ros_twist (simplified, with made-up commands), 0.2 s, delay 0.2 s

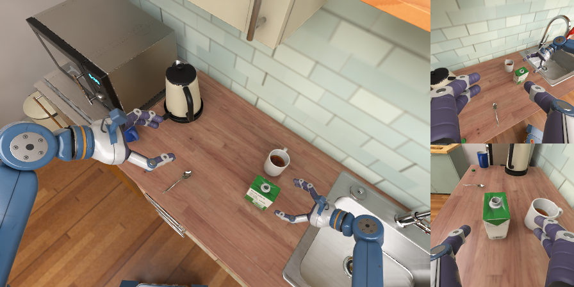R 591 -473 1071, 50 65 -56, 82 -57 7, 109, tips 0 -64 146, 12 62 147, -12 63 147. L 609 -87 1372, 42 -73 -54, -88 -46 -7, 75, tips 0 46 145, 12 -45 147, -12 -46 146. Camera 355 -190 1830, 49 -3 -87, 6 -100 6

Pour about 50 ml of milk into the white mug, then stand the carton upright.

right_twist: {linear: {x: -0.006, y: -0.007, z: 0.009}, angular: {x: 0.00, y: 0.00, z: 0.00}}
right_gripper: {position: 0.109}
right_thumb: {thumb_x: 0.000, thumb_y: 0.000, thumb_z: 0.000}
right_index: {index_x: 0.000, index_y: 0.000, index_z: 0.000}
right_middle: {middle_x: 0.000, middle_y: 0.000, middle_z: 0.000}
left_twist: {linear: {x: 0.000, y: 0.000, z: 0.000}, angular: {x: 0.00, y: 0.00, z: 0.00}}
left_gripper: {position: 0.075}
left_thumb: {thumb_x: 0.000, thumb_y: 0.000, thumb_z: 0.000}
left_index: {index_x: 0.000, index_y: 0.000, index_z: 0.000}
left_middle: {middle_x: 0.000, middle_y: 0.000, middle_z: 0.000}
